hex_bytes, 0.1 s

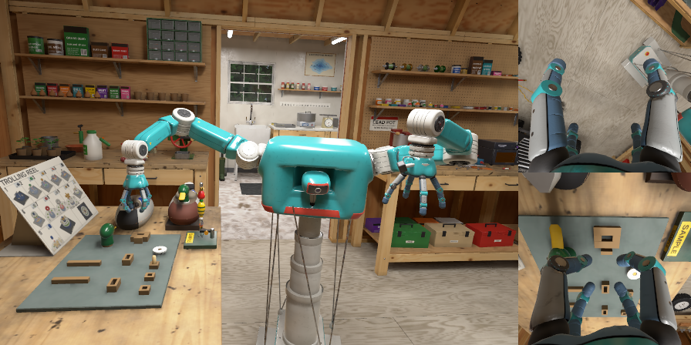R -430 426 1171, 2 100 -8, 79 -6 -61, 49, tips 0 -32 123, 31 0 122, 0 30 122, -30 0 122. L 428 268 868, 0 100 -1, -99 0 13, 126, tips 0 73 123, 73 0 123, 0 -73 123, -73 0 123. Base. Camera 569, 1 23 97, 100 -4 0

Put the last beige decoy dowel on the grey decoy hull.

79691684181C80E7FEA938008008008008008008007EC7FE80F8007FE800800800800800800000800800800800800800800800800800800800800800800
